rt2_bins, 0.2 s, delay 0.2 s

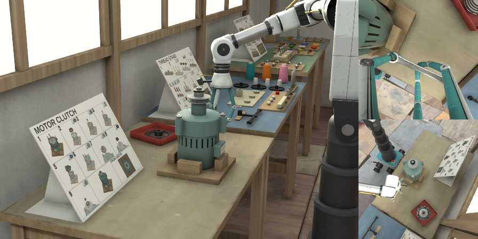R 445 -395 105, -2 7 -100, -7 -99 -7, 38, tips 0 -65 200, 3 2 198, -7 1 199. Base. Camera 59 1417 696, 28 -91 -29, -96 -29 1

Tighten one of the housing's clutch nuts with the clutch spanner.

0 128 122 135 106 127 128 222 128 131 129 132 129 130 128 128 128 128 128 128
